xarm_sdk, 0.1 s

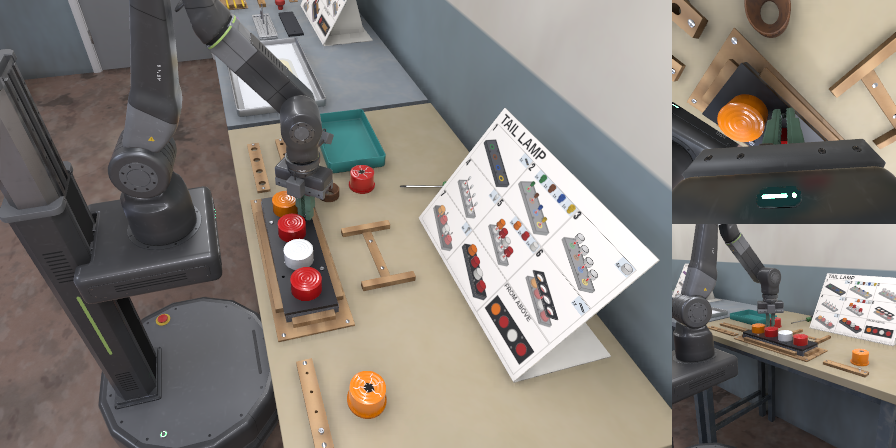R 371 -112 49, 0 0 -100, 76 -65 0, 8. Base. Camera 235 -892 760, 18 70 -69, 97 -25 0
arm.set_servo_cartesian([371.5, -112.1, 49.2, -180.0, 0.0, 49.5])
arm.set_gripper_position(59)
base.move(0.0, 0.0, 0.0)

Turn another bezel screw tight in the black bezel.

arm.set_servo_cartesian([371.9, -112.3, 48.9, -180.0, 0.0, 21.5])
arm.set_gripper_position(0)
base.move(-0.1, -0.1, 0.0)
